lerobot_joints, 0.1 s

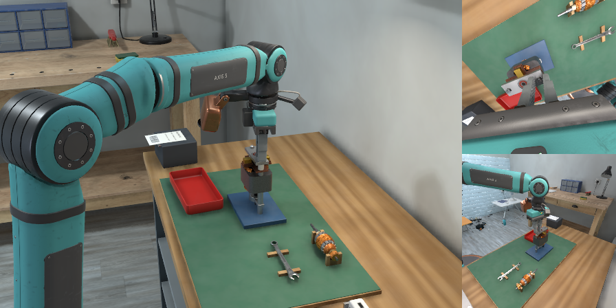R joints -39 4 92 0 84 -132, 557 400 190, 0 0 -100, -16 -99 0, 17. Camera 218 -686 728, 21 88 -43, 97 -24 -1
{"j1.pos": -38.9, "j2.pos": 3.9, "j3.pos": 92.3, "j4.pos": 0.1, "j5.pos": 83.9, "j6.pos": -132.2, "grip.pos": 16}

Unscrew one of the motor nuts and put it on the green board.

{"j1.pos": -38.9, "j2.pos": 3.9, "j3.pos": 92.3, "j4.pos": 0.2, "j5.pos": 83.8, "j6.pos": -98.7, "grip.pos": 16}
